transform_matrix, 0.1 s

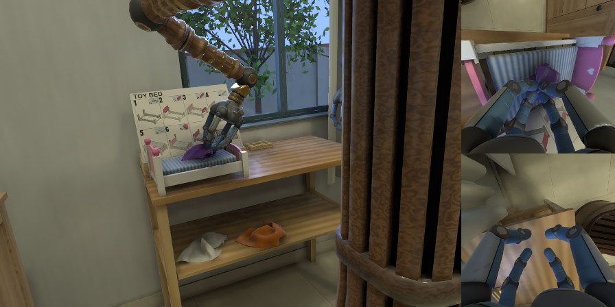R 623 -452 854, 0 0 -100, -49 87 0, 46, tips 0 -33 179, 33 0 179, 0 33 179, -33 0 179. L 635 180 877, 2 58 -82, -69 60 41, 7, tips 0 14 180, 14 0 180, 1 -13 180, -13 0 180. Base. Camera -446 514 1144, 90 -34 -26, -37 -92 -8
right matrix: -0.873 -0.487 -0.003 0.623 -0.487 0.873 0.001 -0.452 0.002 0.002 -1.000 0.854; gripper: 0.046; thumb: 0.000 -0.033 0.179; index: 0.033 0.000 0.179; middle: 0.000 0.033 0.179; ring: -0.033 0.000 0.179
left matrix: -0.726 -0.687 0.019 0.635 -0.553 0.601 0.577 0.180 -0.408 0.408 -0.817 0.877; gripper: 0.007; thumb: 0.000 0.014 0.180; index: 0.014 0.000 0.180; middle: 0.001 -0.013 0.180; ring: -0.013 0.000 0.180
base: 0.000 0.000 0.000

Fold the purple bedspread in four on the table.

right matrix: -0.873 -0.487 -0.003 0.623 -0.487 0.873 0.001 -0.452 0.002 0.003 -1.000 0.854; ring: -0.034 0.000 0.179
left matrix: -0.726 -0.688 0.020 0.635 -0.557 0.604 0.570 0.181 -0.404 0.403 -0.821 0.879; gripper: 0.000; thumb: 0.000 -0.009 0.166; index: -0.018 0.000 0.158; middle: 0.000 0.019 0.157; ring: 0.020 0.000 0.157
